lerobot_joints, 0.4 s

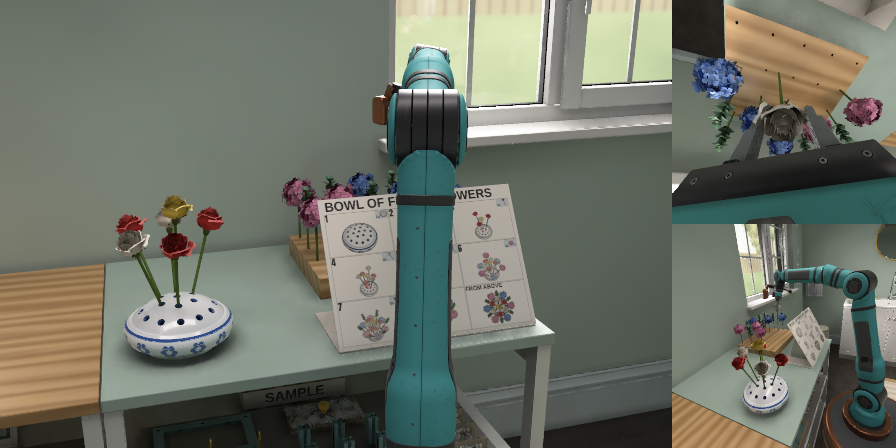R joints 7 8 82 10 83 -53, 784 -47 1044, 14 16 -98, -71 71 1, 56. Base. Camera -901 122 1423, 95 0 -30, 0 -100 -1
{"j1.pos": 6.9, "j2.pos": 7.7, "j3.pos": 81.5, "j4.pos": 10.1, "j5.pos": 82.6, "j6.pos": -52.5, "grip.pos": 51, "forward.pos": 0.0, "left.pos": 0.0, "turn_left.pos": 0.0}

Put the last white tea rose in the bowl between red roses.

{"j1.pos": 1.5, "j2.pos": -0.7, "j3.pos": 89.7, "j4.pos": 12.1, "j5.pos": 81.3, "j6.pos": -43.2, "grip.pos": 48, "forward.pos": 0.1, "left.pos": -0.2, "turn_left.pos": 0.0}
